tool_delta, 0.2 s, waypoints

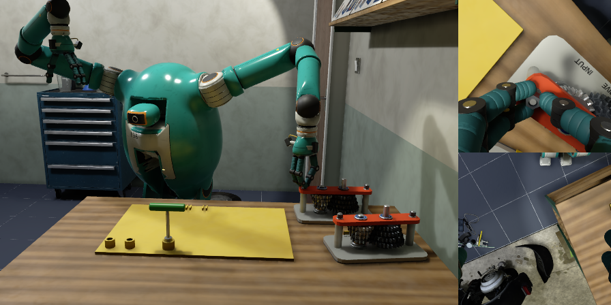R -562 105 1425, 0 100 0, 90 0 -44, 126, tips 0 -75 146, 12 74 147, -12 74 147. L 235 396 1206, 1 100 0, 81 0 59, 2, tips 0 12 145, 12 -7 146, -12 -8 146. Base. Camera 507, 0 24 97, 100 -1 0

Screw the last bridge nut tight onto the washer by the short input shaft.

R500500501 L498499500500500609498t500492497i500506498m500505498 B500500500
